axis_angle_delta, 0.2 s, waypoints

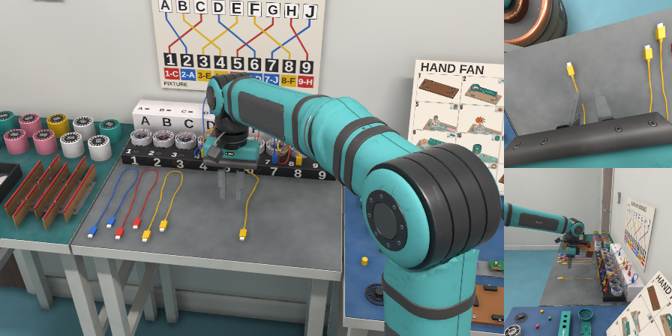R 700 -18 874, -12 9 -99, 60 80 0, 24. Base. Camera -111 387 1607, 70 -39 -59, -49 -87 0

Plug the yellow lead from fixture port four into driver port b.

position: -3.4 0.1 0.3; rotation: 0.60 0.80 -0.04 12.7
base: 0.0 0.0 0.0
